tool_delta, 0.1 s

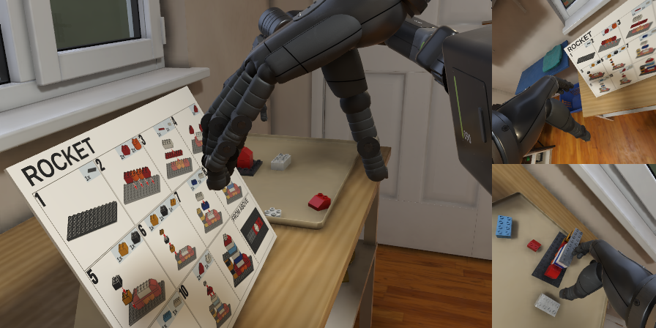R -12 278 1159, 11 99 -4, -95 12 28, 81, tips 15 -1 125, 24 95 126, 6 95 126, -10 40 66, -21 39 59. L 37 127 364, 0 100 0, 100 0 -10, 96, tips 15 12 123, 21 -106 124, 4 -106 125, -13 -107 122, -28 -104 102. Base. Camera 406, -1 32 95, 100 3 0

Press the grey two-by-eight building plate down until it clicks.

R500498513501500500499t500500500i500500500m501500501r500500500l500500500 L500500500
